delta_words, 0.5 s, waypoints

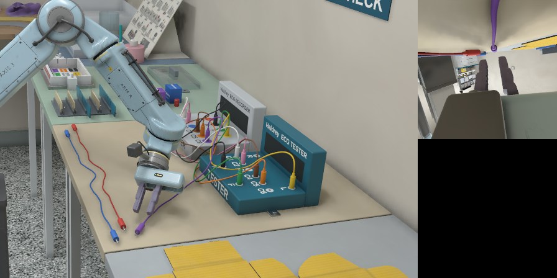R -98 623 1158, -19 62 -76, 97 0 -24, 19. Base. Camera 659, 3 37 93, 100 -8 0

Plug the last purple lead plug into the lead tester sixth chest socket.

R down 23 near 26 cw 1 B500500500
